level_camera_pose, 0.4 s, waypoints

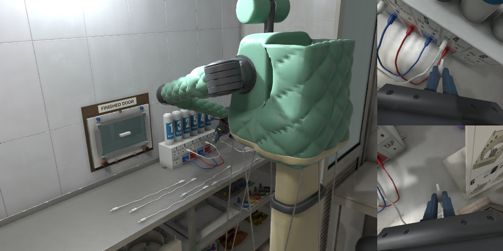R 380 741 1930, -17 91 37, 90 0 43, 12. L 156 751 1957, -36 91 18, 46 1 89, 12. Base. Camera 880, -1 31 95, 100 4 0
R595685733483591537590500543012 L539688739464591518546501589012 B500500500

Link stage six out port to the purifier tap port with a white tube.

R597684731473591530574500568000 L547698754471591528570500571000
